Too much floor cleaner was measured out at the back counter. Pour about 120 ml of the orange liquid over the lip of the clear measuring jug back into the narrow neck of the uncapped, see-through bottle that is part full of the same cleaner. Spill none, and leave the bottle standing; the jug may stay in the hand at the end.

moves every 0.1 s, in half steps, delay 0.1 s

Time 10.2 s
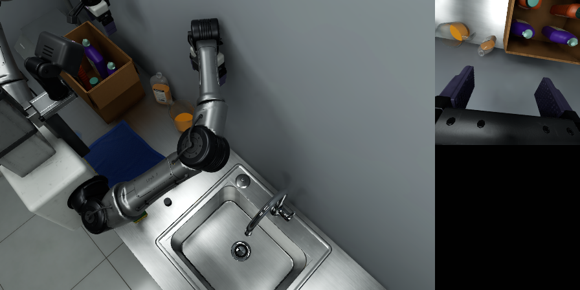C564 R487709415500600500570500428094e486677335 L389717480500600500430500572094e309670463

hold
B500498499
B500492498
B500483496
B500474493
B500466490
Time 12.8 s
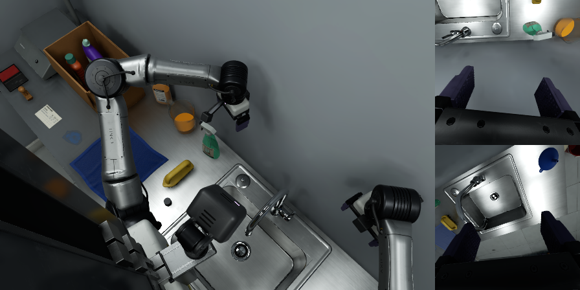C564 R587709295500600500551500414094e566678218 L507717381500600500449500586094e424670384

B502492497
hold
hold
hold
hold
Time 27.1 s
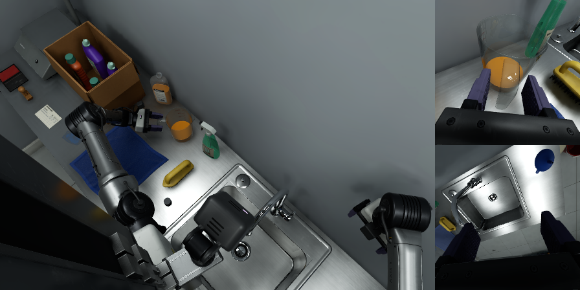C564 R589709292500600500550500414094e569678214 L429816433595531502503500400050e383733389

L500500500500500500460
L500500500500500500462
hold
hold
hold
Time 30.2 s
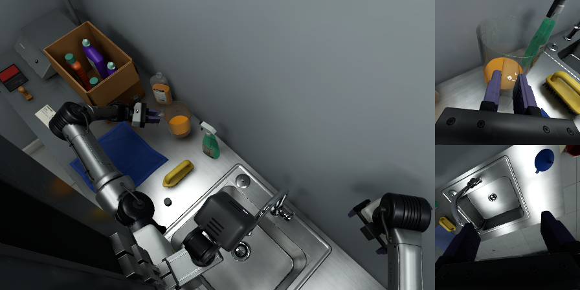C564 R589709292500600500550500414094e569678214 L428803433595531505505500400022e374724383

L480482489500480503500e466472466
L478478487500476503500e459472459
L476476484500472503500
L476474484497470503500
L477474483497470503500
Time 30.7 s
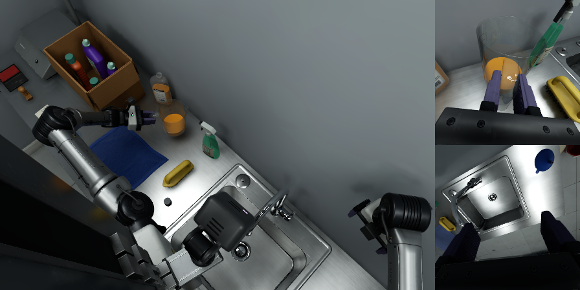C564 R589709292500600500550500414094e569677214 L423799430591535523524501403022e365717374

L480472483498470504500
L483472483498468504500
L485472486497468503500
L488472486497468503500e450510424
L490472488495468504500e444542414
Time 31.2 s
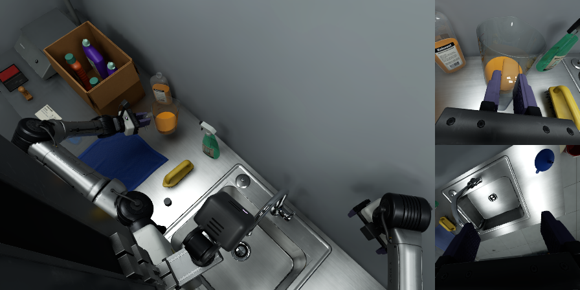C564 R589709292500600500550500414094e569678214 L418794426579541545549500413022e355711359

L492474488497468503500e439576399
L496474490497470503500e445614394
L499474490496470501500e466642400
L501472492496470501500e487632424
L500472500498466501500e503604455
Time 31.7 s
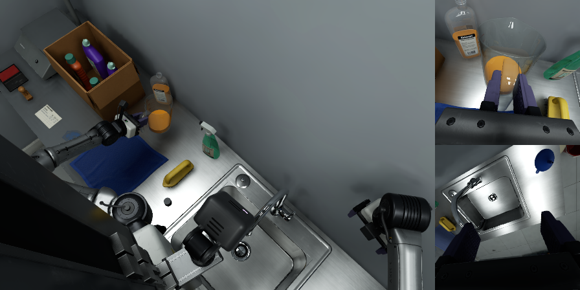C564 R589710292500600500550500414094e569677214 L416787423561548563572499431022e341733334

L504474502496466501500e508572482
L504472502496468501500e513546502
L504472505496468501500e511522519
L505472509496468501500e512506532
L508472512493470501500e512490545
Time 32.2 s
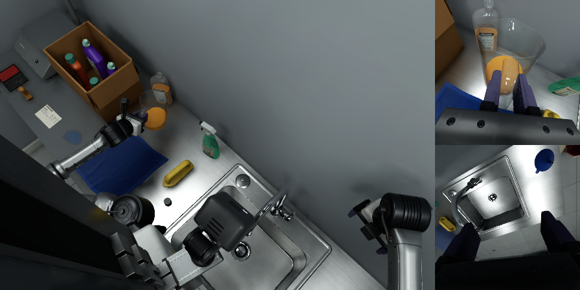C564 R589709292500600500550500414094e569678214 L417780422535554576591500458022e343750329

L508472512493474501500e513486549
L507472515491478502500e515486551
L506472519489480502500e519486552
L507470523486486502500e522478553
L505474524481490503500e519478550
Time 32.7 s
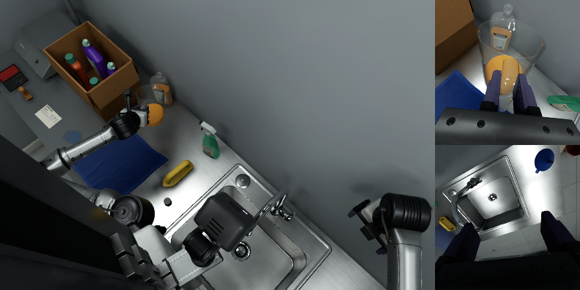C564 R589709292500600500550500414094e569678214 L418773426515563577598500481022e346746342

L504474526479494503500e522476550
L504472529479498503500e523476548
L503472531479500503500e526476549
L503474531477500504500e525478547
L505474533477500504500e530480550
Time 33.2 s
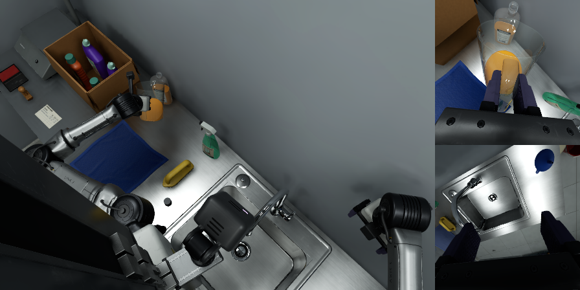C564 R589710292500600500550500414094e569678214 L420767433509578562599499486022e351740355

L503476534477502504500e532480549
L503476534479502503500e533482548
L503478534479500503500e536486548
L506480532480500501500e535490544
L505484527484500500500e534492539
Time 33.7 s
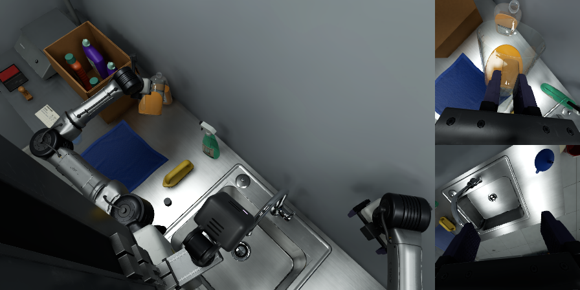C564 R589710292500600500550500414094e569678214 L421762441507590542599500486022e359735367

L503488521489500502500
L502490514491500502500
L501494510
L500496506498500501500
hold
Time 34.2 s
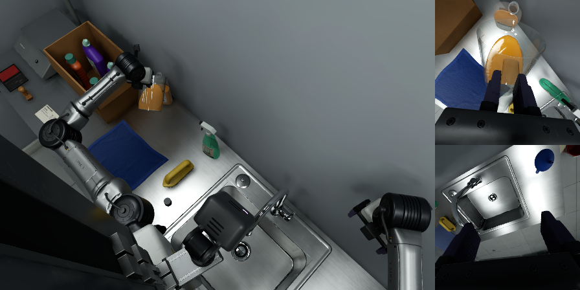C564 R589709292500600500550500414094e569677214 L422759446505595532599499486022e364733374

L501496502498498501500
hold
hold
hold
hold
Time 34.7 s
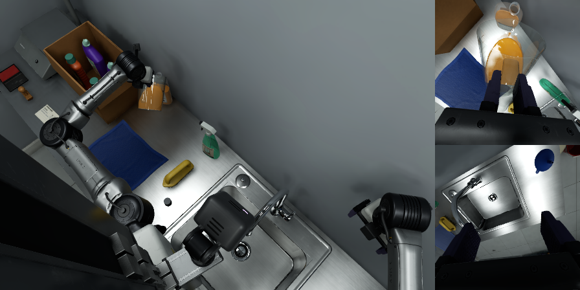C564 R589709292500600500550500414094e569677214 L422759447504595531599500487022e365733374

hold
hold
hold
hold
hold
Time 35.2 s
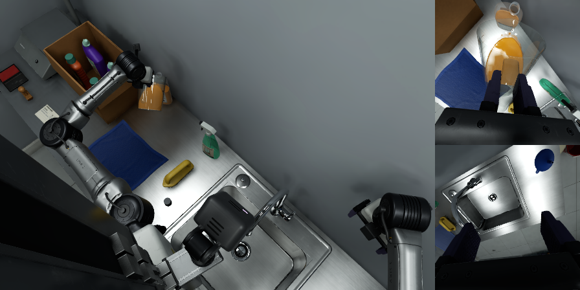C564 R589709292500600500550500414094e569677214 L422759447504595531599500487022e365733374

hold
hold
hold
hold
hold
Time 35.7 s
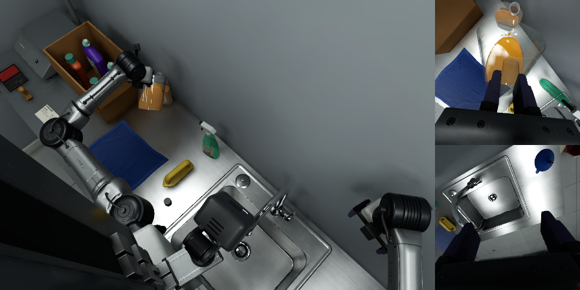C564 R589709292500600500550500414094e569677214 L422759447504595531599500487022e365733374

hold
hold
L497498503500502500500
L495498504499502498500
L497498505
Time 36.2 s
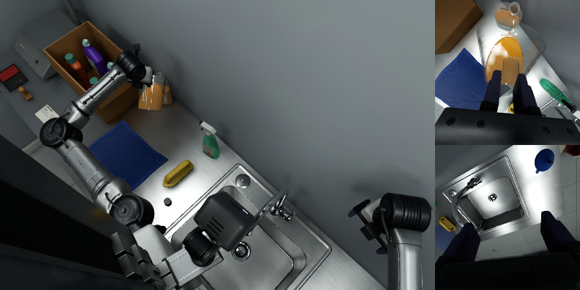C564 R589709292500600500550500414094e569677214 L422759447504595531599500486022e365733374

L501498507
L504500510498500501500
L502500511
L502500514497500500500
L502500514497500500500
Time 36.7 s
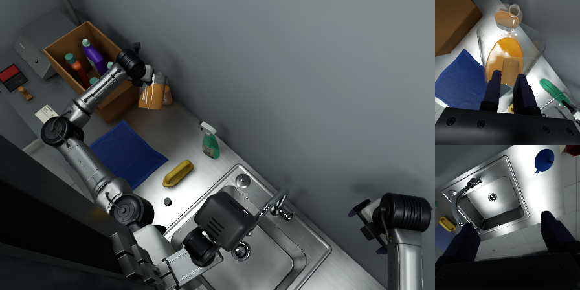C564 R589709292500600500550500414094e569677214 L422760449505595530599500486022e366733376

L503500513497500500500
L503498513497500500500
L503498513496500501500
L502498511
L502498511497500500500
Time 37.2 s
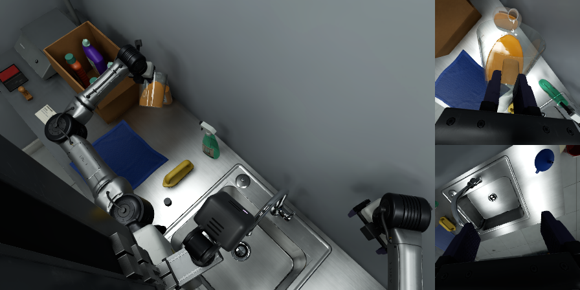C564 R589709292500600500550500414094e569677214 L422760452505596527599499486022e369732378

L501496510496500501500
L501496507496500501500
L501496504496500501500
L500496503496500501500
L500496506496500501500
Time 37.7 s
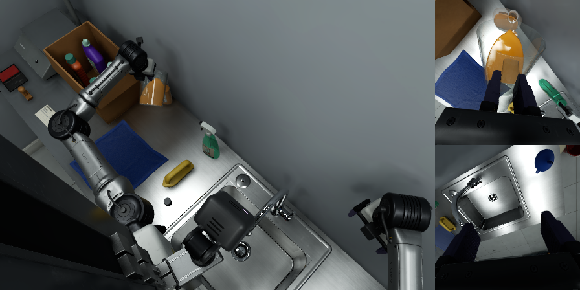C564 R589709292500600500550500414094e569677214 L423760454504597524599499486022e371731380

L500496506496500501500
L500496503494500500500
L500496503494500500500
L501496504496500501500
L501496504496500501500
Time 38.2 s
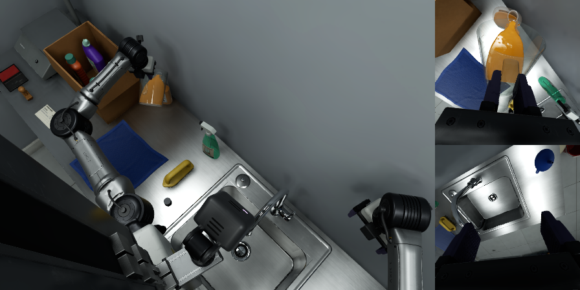C564 R589709292500600500550500414094e569677214 L423759455504598520599499486022e373731382

L500496503
L500496503496500501500
hold
hold
L498498501
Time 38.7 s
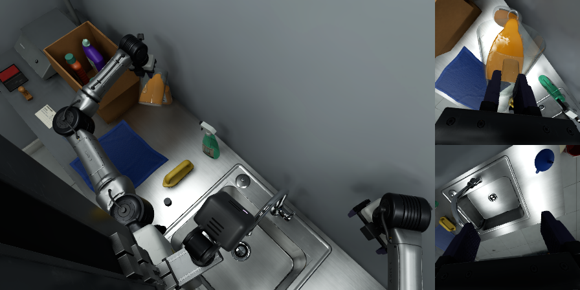C564 R589709292500600500550500414094e569677214 L423758456503598518599499485022e375730383

hold
hold
L501498502498500501500
hold
hold
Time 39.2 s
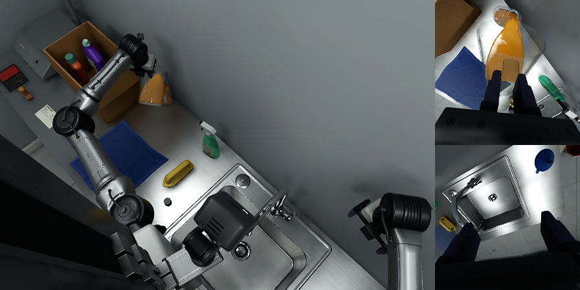C564 R589709292500600500550500414094e569677214 L423758456503598517599499485022e375730383

hold
hold
L500498500497500500500
hold
hold
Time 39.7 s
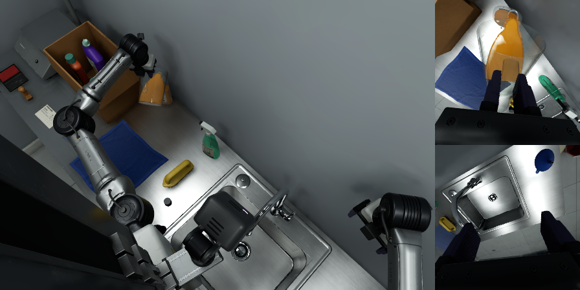C564 R589709292500600500550500414094e569677214 L423758456503599517599499485022e375730384

L500498503
hold
hold
hold
hold
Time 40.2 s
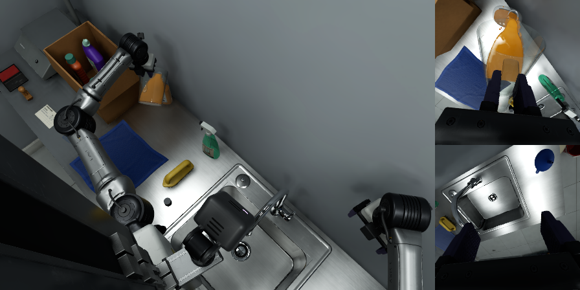C564 R589709292500600500550500414094e569677214 L423758457503599516599499485022e376730384

L500498500
hold
hold
hold
L501498502498500501500
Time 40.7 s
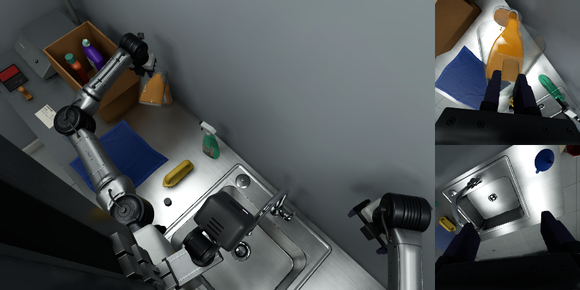C564 R589709292500600500550500414094e569677214 L423758457503599516599499485022e376730384

hold
hold
hold
L498498501
L498498501497500500500
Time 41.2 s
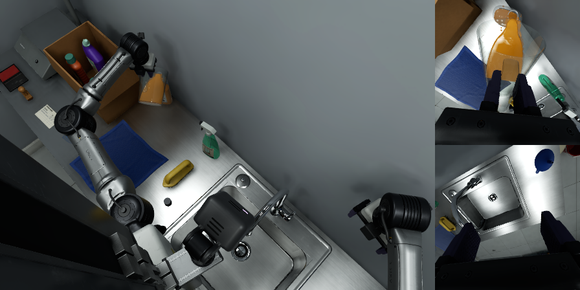C564 R589709292500600500550500414094e569677214 L423758457503599516599500485022e376730384

hold
L500498500
hold
hold
hold
